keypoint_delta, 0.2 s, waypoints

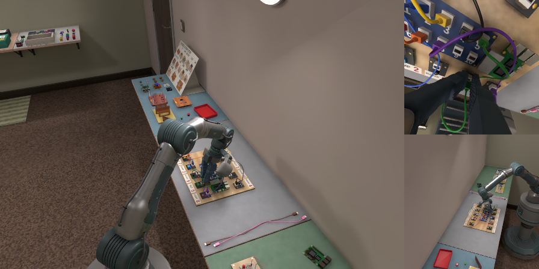R -11 1020 1050, -34 91 -26, 52 -5 -85, 9. Base. Camera 1063, -2 58 81, 100 3 0

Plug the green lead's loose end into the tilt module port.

R500504500503500497499501504 B500500500
